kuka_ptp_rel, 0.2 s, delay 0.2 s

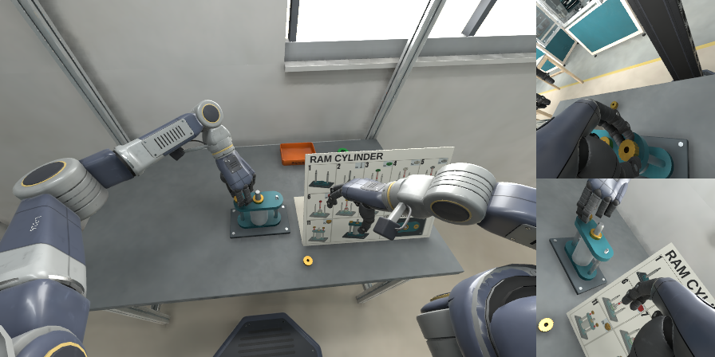R joints 92 102 -96 135 84 -42 18, 348 -222 201, 0 0 -100, 86 50 0, 76, tips 14 1 124, 23 93 126, 6 93 126, -10 40 66, -22 39 59. L joints 20 80 -85 64 116 -96 -99, 457 51 154, 0 -1 -100, 81 59 -1, 21, tips 17 -30 123, 23 -66 124, 6 -67 124, -10 -40 63, -21 -40 56. Torso joints 590. Base. Head -5 50. Camera 111 -7 647, 64 -5 -77, -9 -100 0

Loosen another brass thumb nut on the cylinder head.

R: PTP_REL {A1 -0.05, A2 -0.01, A3 -0.02, A4 -0.04, A5 0.00, A6 0.00, A7 0.00}
L: PTP_REL {A1 2.14, A2 -0.59, A3 0.56, A4 2.24, A5 -0.18, A6 2.77, A7 4.56}
L: GRIP(5.0)
L: SET_ring({ring_x 0.1, ring_y 0.0, ring_z -1.7})
L: SET_little({little_x -0.3, little_y -0.1, little_z -1.3})
